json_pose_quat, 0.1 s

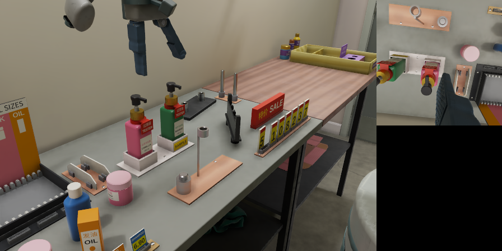R 624 57 276, 1 0 -100, 14 99 0, 90. Camera 79 508 474, 61 -66 -43, -74 -67 -1
{"arm": {"position": [0.624, 0.057, 0.276], "rotation": [0.004, 0.068, 0.998, -0.001], "gripper": 0.090}}

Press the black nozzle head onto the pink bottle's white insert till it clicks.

{"done": true}
